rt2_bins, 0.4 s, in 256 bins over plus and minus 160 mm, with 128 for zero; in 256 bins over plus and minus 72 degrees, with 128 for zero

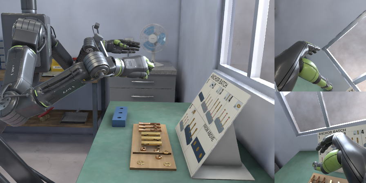R 433 -363 293, 40 80 -44, 91 -27 33, 32, tips 15 22 125, 24 68 125, 6 70 126, -10 40 66, -22 39 60. L 505 73 355, 73 -67 -10, -68 -73 -5, 96, tips 15 12 123, 21 -106 124, 4 -106 125, -13 -107 122, -28 -104 102. Base. Camera 186 -1312 441, 24 94 -23, 97 -24 2

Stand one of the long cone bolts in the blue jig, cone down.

0 146 159 92 109 125 149 209 128 134 126 127 122 127 128 124 126 128 128 128 129 128 127 128 128 128 128 128 128 0 128 128 128 128 128 128 128 128 128 128 128 128 128 128 128 128 128 128
